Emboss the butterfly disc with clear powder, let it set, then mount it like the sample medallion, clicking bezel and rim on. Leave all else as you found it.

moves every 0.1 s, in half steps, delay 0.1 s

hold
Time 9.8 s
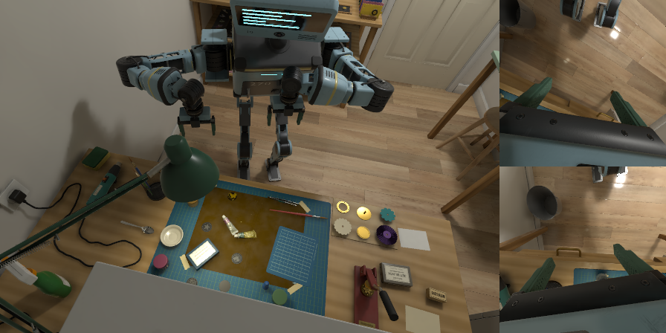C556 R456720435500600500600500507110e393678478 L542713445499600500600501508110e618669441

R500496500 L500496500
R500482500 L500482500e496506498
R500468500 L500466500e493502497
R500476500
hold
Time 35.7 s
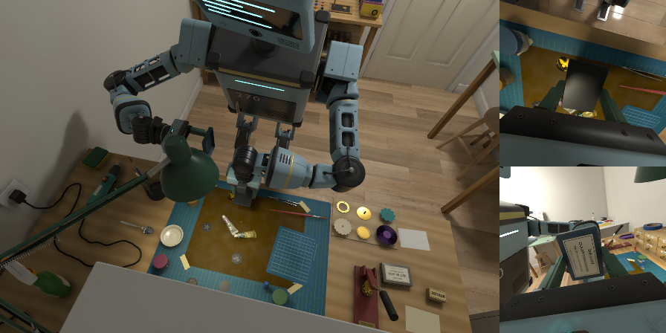C556 R474672383596500473473500404065e383686464 L499733376500600500598500478065e575681364

L450530533
L469542522
L485550510
L495544503
L500534500
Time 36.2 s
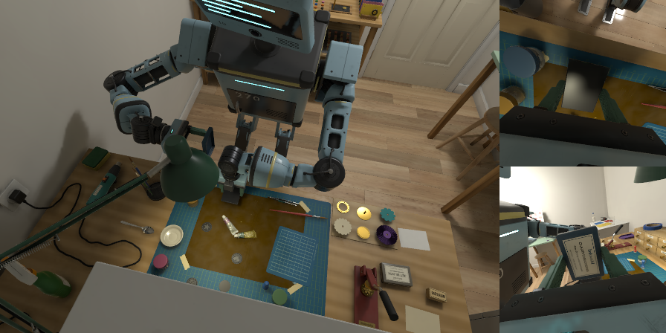C556 R474672383596500473473500404065e383686464 L491744381500600500598500478065e567687367

L500524500
L500514500
L500506500
L500504500
hold
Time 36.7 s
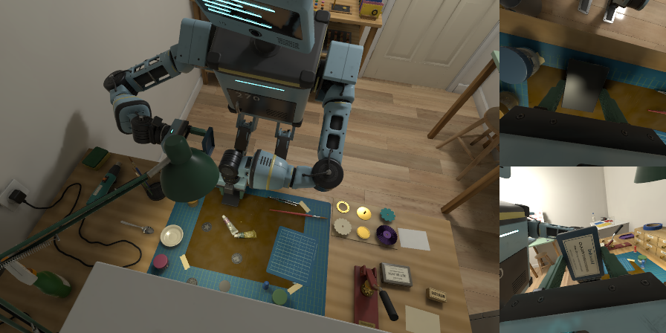C556 R474672383596500473473500404065e383686464 L491748381500600500598500478065e567689368

hold
hold
hold
L500506500
L500508500
L500510500
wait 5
L500504500
L500496500
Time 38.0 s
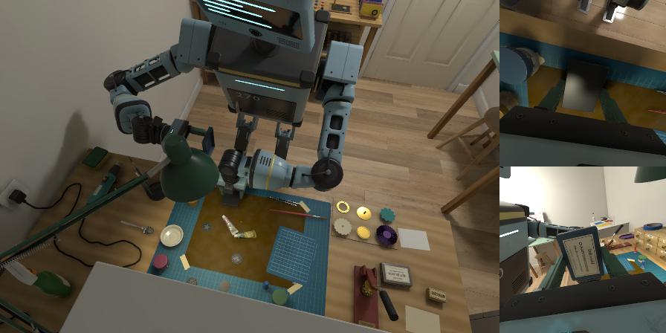C556 R474672383596500473473500404065e383686464 L491748381500600499598500478065e567689368

L500474500
L502448499
L503428501501498502500
L502416499502492506500
L502416499508480519500
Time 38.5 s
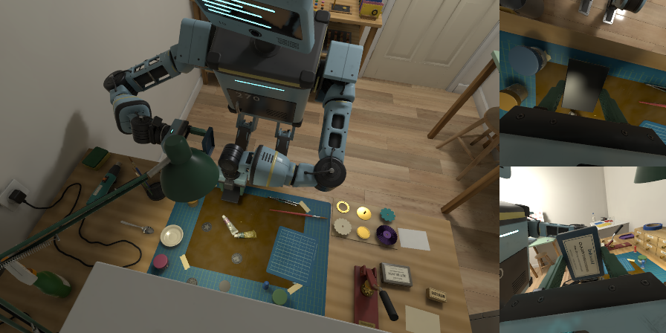C556 R474672383596500473473500404065e383686464 L491735381498600500598502480065e568682365

L506418498516466532500
L509426496526454543500
L509432496533448550500
L509432496538446551500
L511428495544448550500
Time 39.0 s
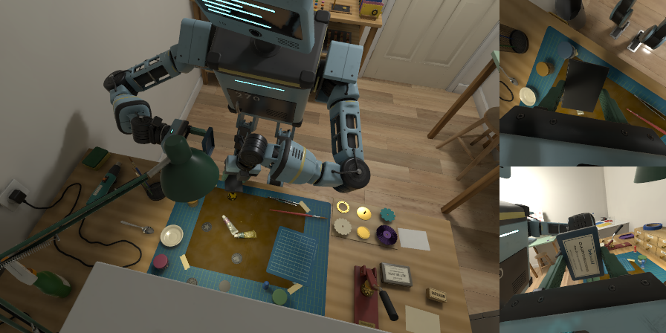C556 R474672383596500473473500404065e383686464 L493714380460591513590537522065e592686366

L512426497552452550500
L514426496558456548500
L514426493564462547500
L514424493566468546500
R503500498 L514422493569474543500
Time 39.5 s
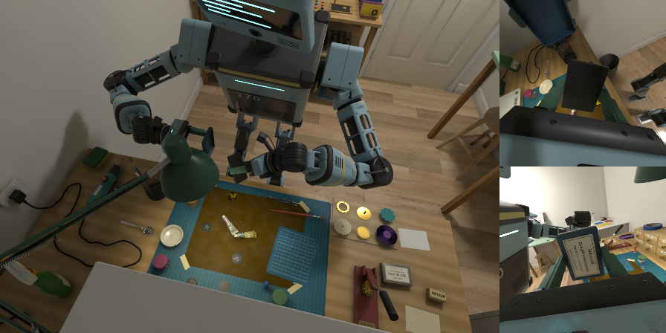C556 R474672383596500473473500404065e383686464 L497693378418552525549541577065e613697377

R508500497 L517422494572480544500
R520502494 L510430493567486540500
R532500491 L498442497554492532500
R540500488 L481464503535496520500
R541500490 L467482507518498512500
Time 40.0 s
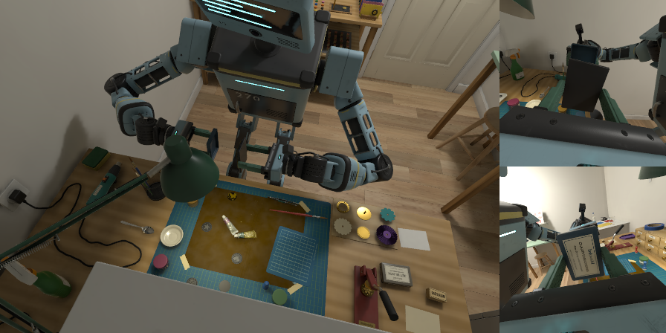C556 R480672381596500473473500404065e385688458 L499674377404504528528503596065e616707386

R532500491 L467494507
R520500494 L476500506
R511500498 L488500503
L497500502
hold
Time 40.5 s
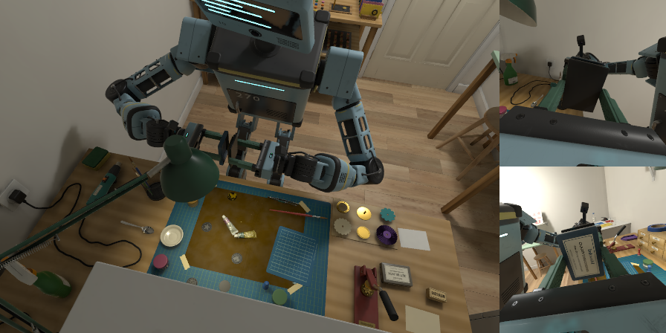C556 R486672379596500473473500404065e387688454 L493673378404499528528499596065e611708385

hold
R502500499 L498500501502500499500
R503500498 L496502501
R506500498 L493502500
R511500498 L489500502
R513500498 L486498504
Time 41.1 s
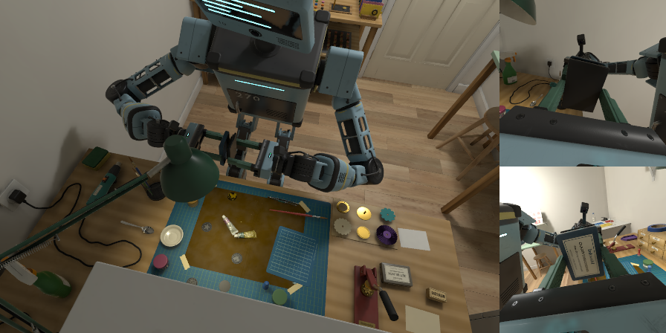C556 R487672379596500473473500404065e387689453 L492673379404500528528498596065e610708384

R514500496 L486500504
R512500497 L486500504
R515500497 L484500505
R518500498 L481500508
R521502499 L479502509
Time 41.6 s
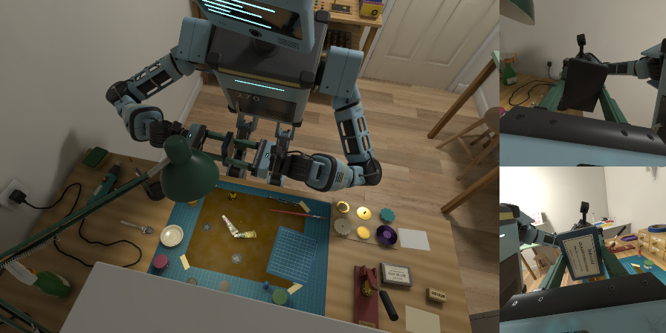C556 R488672378596500473473500404065e388689452 L490673379404500528528499596065e608708384

R522502497
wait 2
R519500500 L482500509
R516500499 L487500509
R510500501 L492502505
R506502501 L496502505
R501500502 L499500503
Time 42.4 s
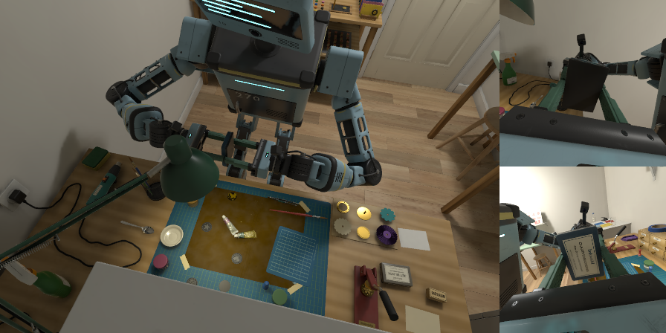C556 R489672379596500473473500404065e388689452 L490673379404500528528499596065e609708384

R498500501 L501500502
hold
L502500499
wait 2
L502500499500500500515
hold
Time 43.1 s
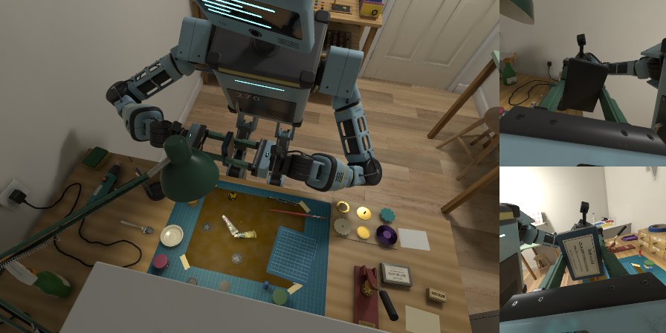C556 R489672379596500473473500404065e388689452 L490673379404500528528499596073e609708384

hold
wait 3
L507500500
L517500496
R497502502 L535500491
R488504503 L555502486
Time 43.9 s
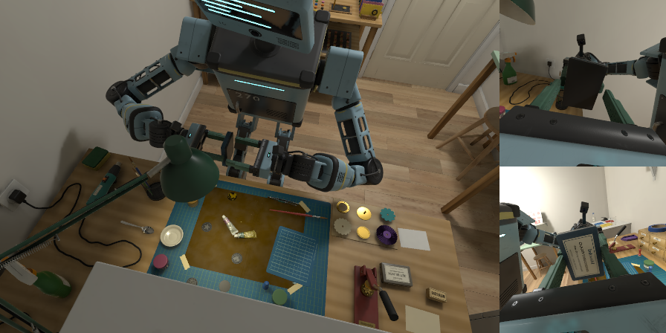C556 R488672379596500473473500404065e388689452 L493673378404500528528498596080e612708386

R478514500499500506500 L566516483499500496486
R471532493497498514500 L568534484495500489500
R471552474491496527500e493482493 L566554488494500483500
R476570451485496543500 L563574490492500477500
R482580435483494554500 L563584490492500474500
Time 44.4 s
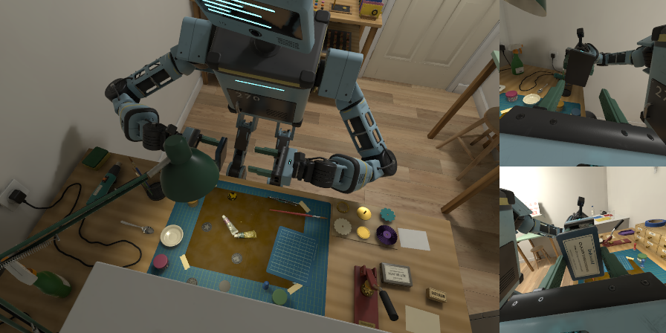C556 R482681375596514474475491403065e387685451 L511683375404511527527499596066e629705394

R483586430484492560500 L563586490491500472500
R482588428486488562500 L559588492491500472500
R480586429486484559500 L557584492491500472500
R479586428486482559500 L548570493494500476500
R477584429489480560500e548468421 L534548494496500483500
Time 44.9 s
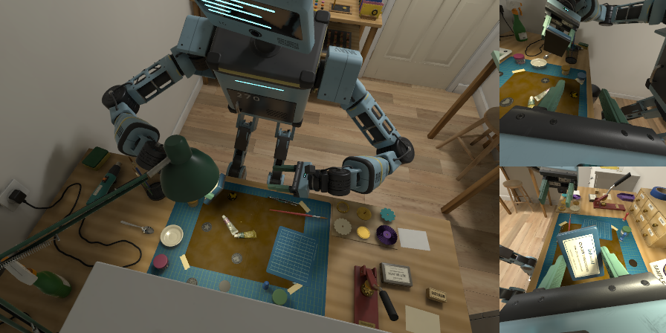C556 R477705356578560480499469405065e395679430 L528706372410536525527500596066e641698402

R477578429492476560500 L521528499496500491500
R479572428493472559500
R481566427496470560500
R481554427499468558500
R483544430502470554500
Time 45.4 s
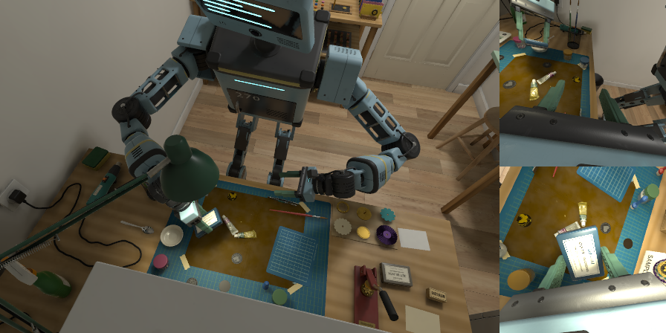C556 R471725336537592491540475412065e418671407 L531711372413542524527500596066e642696403

R487538444504476543500
R490536456505480533500 L500500500
R491538465504482528500
R495550474501486521500
R502560484500492512500
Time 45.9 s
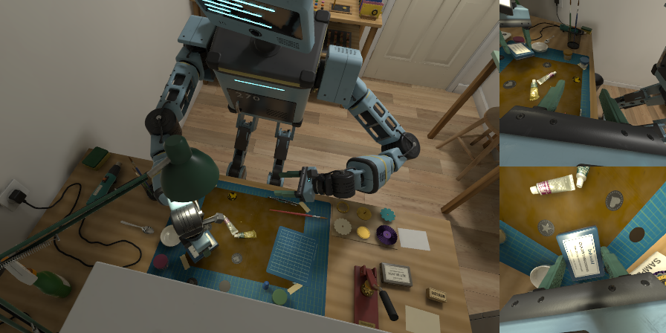C556 R467736323504600499563497422065e446670396 L531711372413542524527500596066e642696403

R503556493501496504500
R503540498
R501526502
R501514502
hold
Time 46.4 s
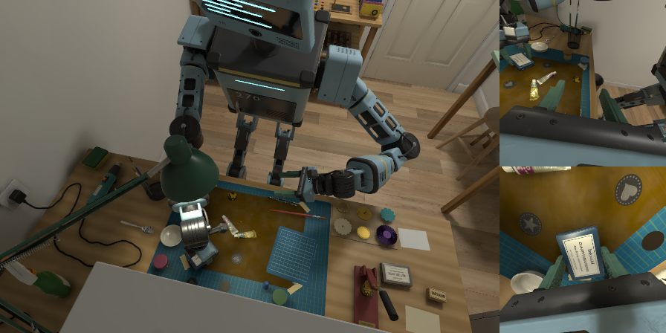C556 R467747321500600500565500424065e456675396 L531711372413542524527500596066e642696403

R502502499
hold
hold
hold
R500502500500500500513
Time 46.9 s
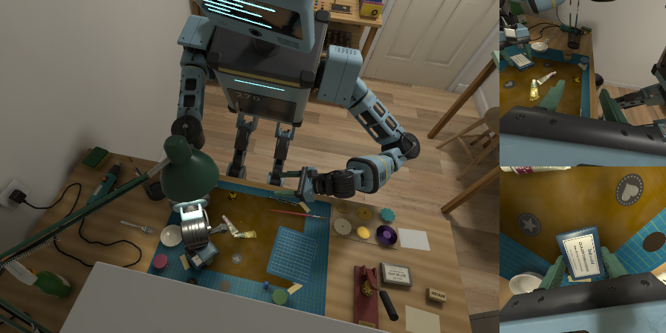C556 R467747321500600500565500424065e457675396 L531711372413542524527500596066e642696403

hold
hold
hold
hold
R500498500
R500492500
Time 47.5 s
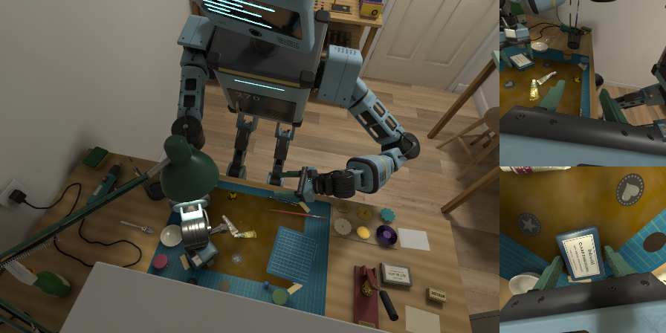C556 R467747321500600500565500424078e457675396 L531711372413542524527500596066e642696403

R499474498
R500456500500502500490
R501444509500510500500
R500444522500522500500
R498458537500540500500
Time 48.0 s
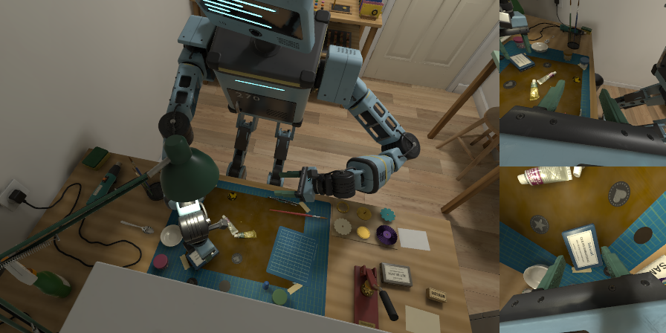C556 R467735323500600499558500419068e444669397 L531711372413542524527500596066e642696403

R499474550500554500500
R500486562500564500500
R500492569500574500500
R500494574500580500500
R501494575502582499500
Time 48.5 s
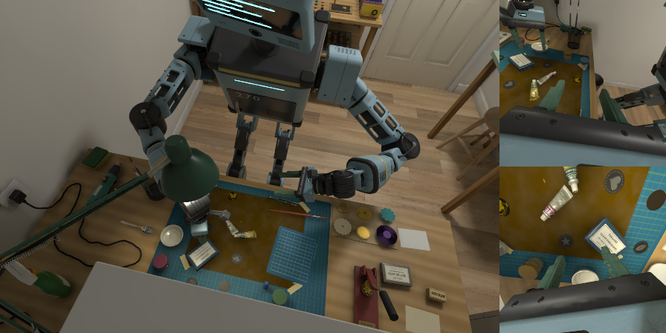C556 R467731340500600499499499400068e423667403 L531711372413542524527500596066e642696403

R501494578502584499500
R500494581500586500500e449496531
R501494578500586500500
R500494581502588499500
R501494583502590499500
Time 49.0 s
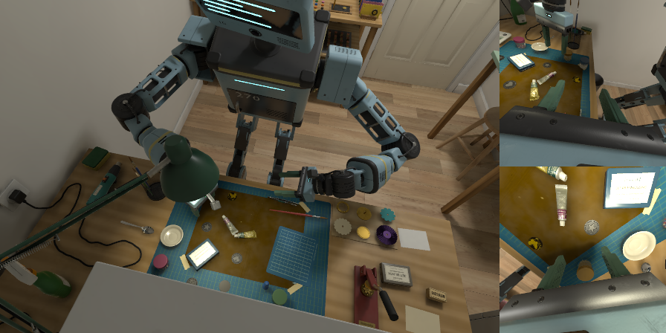C556 R467729362500600499426500432068e409667413 L531711372413542524527500596066e642696403

R501494583500590500500
R501494583501592502500
R502494580500590500500e471502529
R501494578500588500500
R500494567502572499500
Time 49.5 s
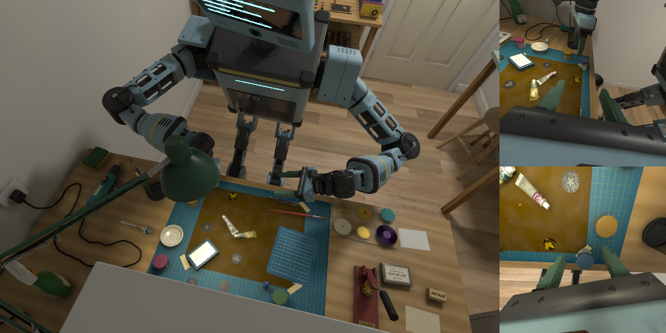C556 R468727385500600499401500511068e400668421 L531711372413542524527500596066e642697403

R501496545502548499500
R501498523503528501500
hold
R501502502500502500500
R500502500
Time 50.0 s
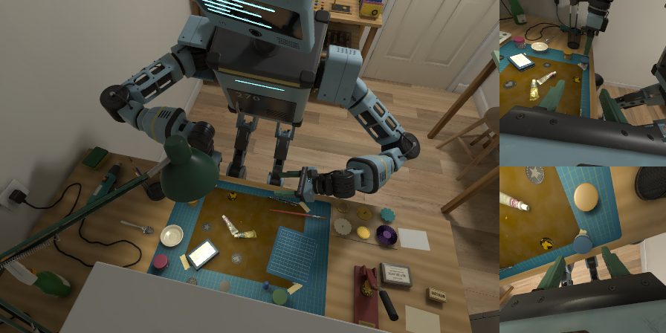C556 R468726391500600500406500535068e398670424 L531711372413542524527500596066e642697403

hold
hold
hold
R500510500
R501524502
R501540502
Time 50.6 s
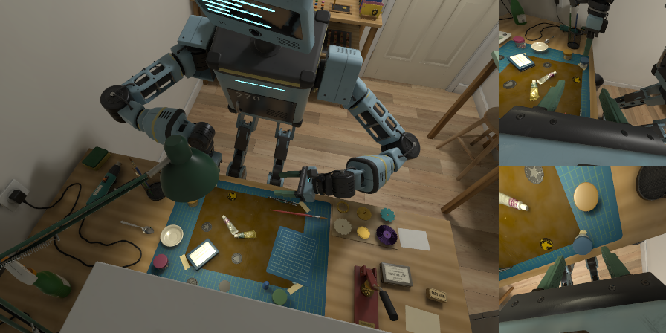C556 R468729392500600500406500535068e398671424 L531711372413542524527500596066e642696403

R502550499
R503550501
R501542502e503514501
R500528500
R500514500
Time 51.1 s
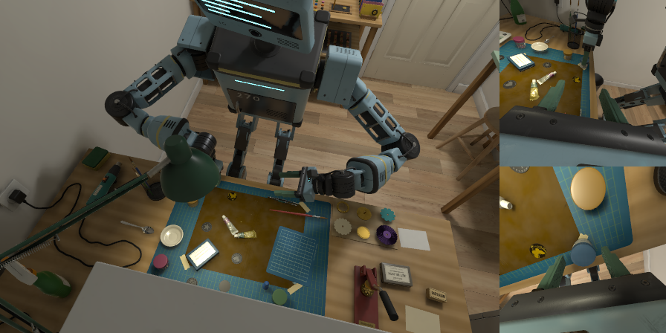C556 R468741392500600500406500535068e399676424 L531711372413542524527500596066e642697403

R500506500
hold
hold
R500500500500500500460
R500500500500500500460
R500500500500500500460
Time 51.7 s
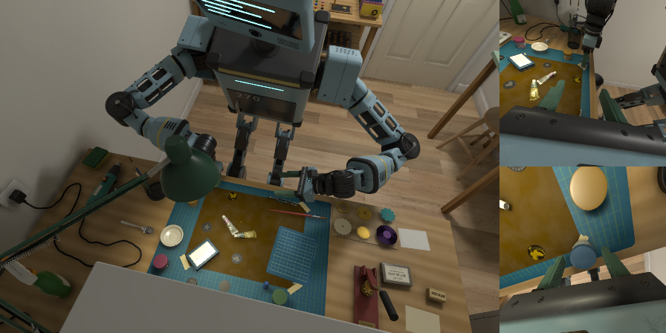C556 R468742392500600500406500535058e399677425 L531711372413542524527500596066e642697402

R500500500500500500460
R500500500500500500490
R500500500500500500490
R500500500500500500490
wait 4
R500486500
R500468500
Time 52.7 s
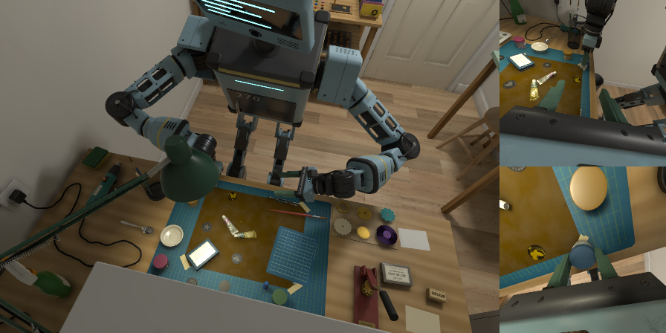C556 R468741392500600500406500535045e399676424 L531711372413542524527500596066e642697402

R503446498499504498500
R509432496499512496500
R527436490501534487500
R547450484500556478500 L494502502
R562462478502572470500e509504492 L477510508
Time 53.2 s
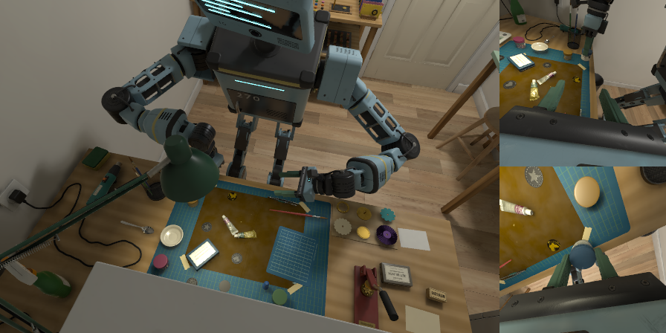C556 R474725389509600498419509558045e399672423 L531711372413542524527500596066e642697402

R570468476505584463500 L459516515
R571470473509586463500 L439524520
R572474475514580462500 L425532525
R567484475514562470500 L425532525
R559496481510540479500e527518480 L434530519500500500500
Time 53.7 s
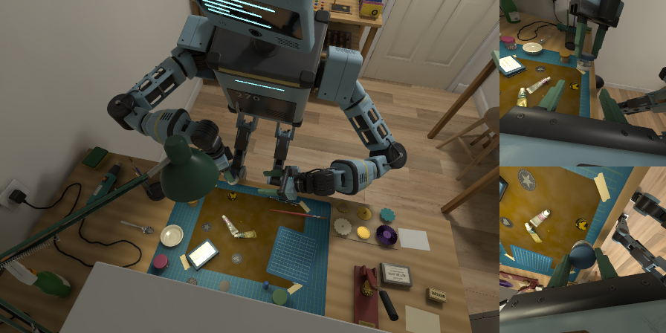C556 R493717383537592490483517597045e404678420 L514718378413542524527500596066e630707398

R542502487505520490500 L442528517
R526506492 L448524515
R512504497 L457520511
L466516510
L478512507
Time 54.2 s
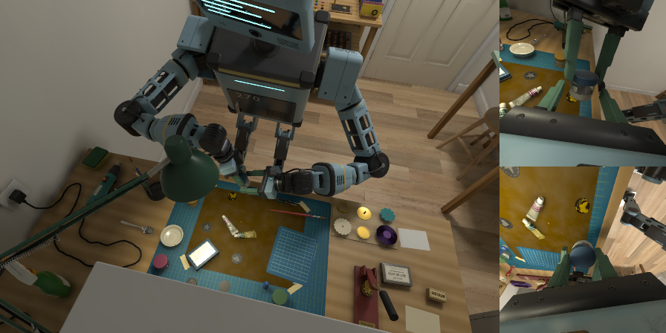C556 R500718380541591489493515599045e408680417 L500724382413542525527500596066e619714396

L488506503
hold
hold
L500502500
hold
L500500500500500500460
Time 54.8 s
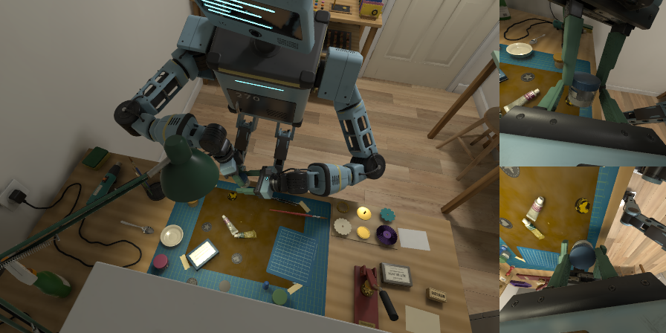C556 R500718381541591489493515599045e408680417 L499725382413542524527500596066e618715396

L500498500500500500460
L500500500500500500460
L501500502500500500460
L501500502500500500490
L501500502500500500490
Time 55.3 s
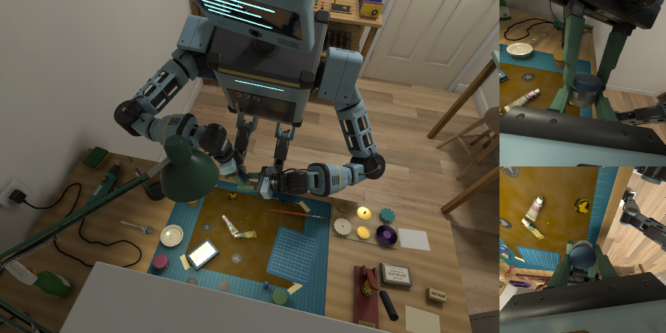C556 R500718381541591489492515599045e408680417 L499725382413542524527500596042e618715396

L501500502500500500490
hold
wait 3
R499500498489480502500
R499500498477454505500
R500500500466426510500
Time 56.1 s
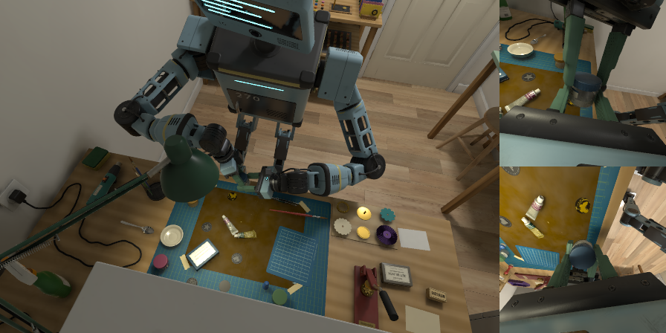C556 R500718381541591489484519597045e407679417 L498725382412542522524501597042e618715397

R500500500457406511500
R500500500455400512500e495478496
R499498498455402512500
R499500498457404511500
R499500498457404511500
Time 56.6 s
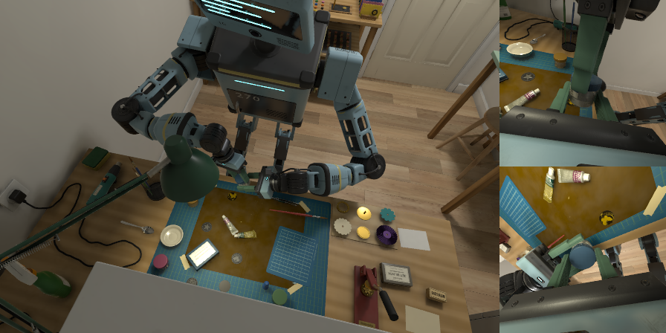C556 R500718381540591489417542537045e407675416 L499725382413542524527500596042e618715396

R497500499457404511500
R497500499457404511500e494482499
R499500498457404511500 Le501494494
R500500500457406511500
R500500500457404511500
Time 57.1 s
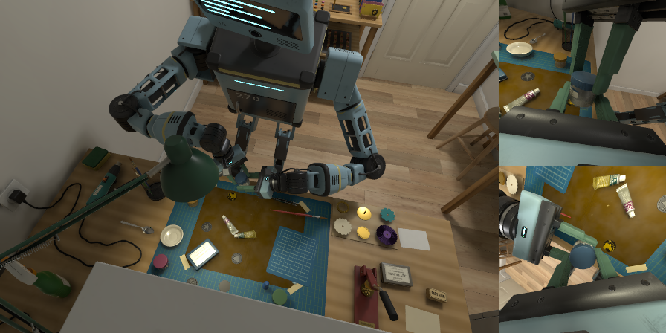C556 R500718381541591489424527441045e406671415 L499725382413542524527500596042e618714396

R497500499457404511500
R497500499457402511500e497484499
R497500499457404511500
R499500498457404511500
R497500499458404513500
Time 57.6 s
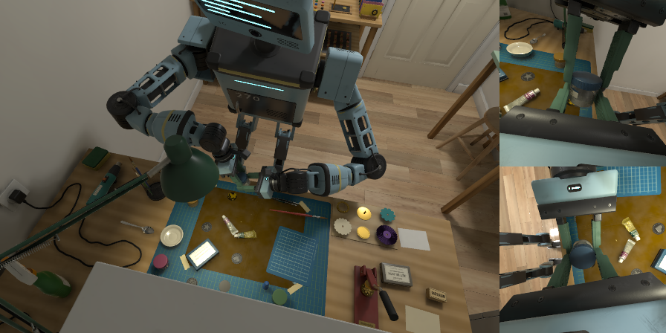C556 R500718381541590488502486401045e406668415 L499726382413543524526500596042e618714396

R497500499458402513500
R499500498458404513500e502484496 L500498500500502500500
R499500498457404511500
R500500500457404511500
R498502501457402514500e502488496 L501500502
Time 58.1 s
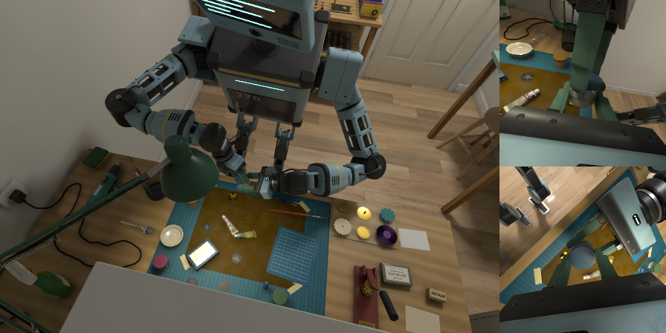C556 R500718381541590489578458454045e405665415 L498725382413542525527499596042e618714396

R500500500457404514500
R500500500458404513500
R499500498458406513500e501484497
R497498499463416510500
R497494502469432508500
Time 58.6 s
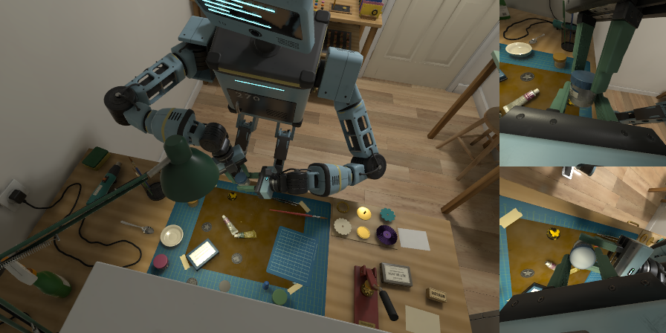C556 R500717381541591489582469549045e406662415 L499725382413542525527500596042e618714396

R494490502482460505500
R494488502494486502500
R497492499
R500496500
hold
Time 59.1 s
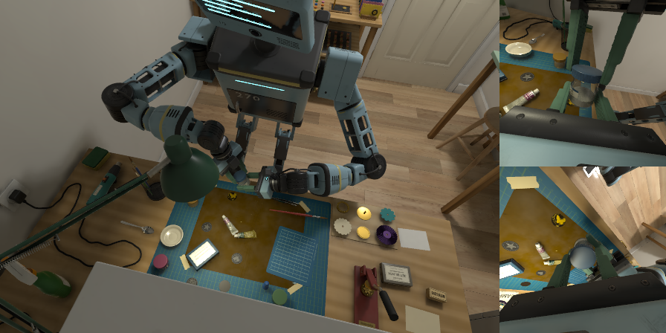C556 R499715381541591489567478571045e405660415 L499725382413542525527500596042e618714396

hold
R494494502
R486488504
R469484511502502503500 L499504498499500496500
R450486516504508507500 L501510497497500488500
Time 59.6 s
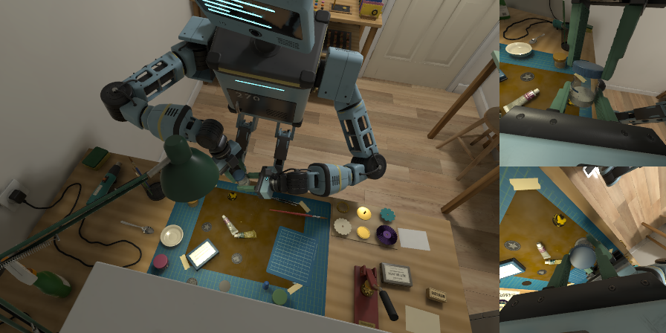C556 R497713382541591489568478570045e402659418 L499726382413543525527500596042e618714395

R432502523510516512500 L501516497493500478500
R418520527514522517500e466486539 L502524496491500468500
R410532530514526522500e467490541 L503528493489500462500
R406536532515528523500e468496542 L503530493488500460500
R405538533515530523500e469500544 L505530492488500460500
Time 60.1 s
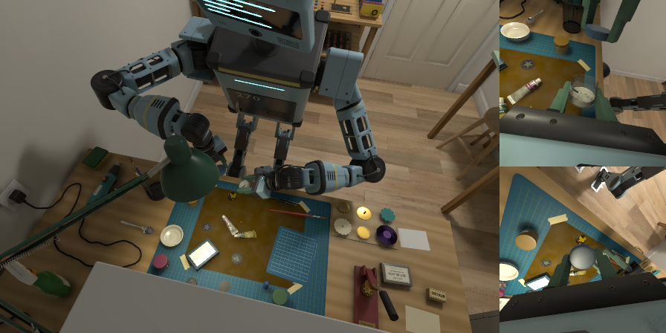C556 R475717389525597492583483554045e392656429 L499731381428566521527500596042e611710387

R406540535513530523500e472502545 L505528492488500460500
R409540533511528524500e474502541 L505528492488500460500
R418542527508526523500e478508536 L506526494488500460500
R439552520506520517500e488516522 L507524493489500462500
R464560514504512509500 L505522492489500464500
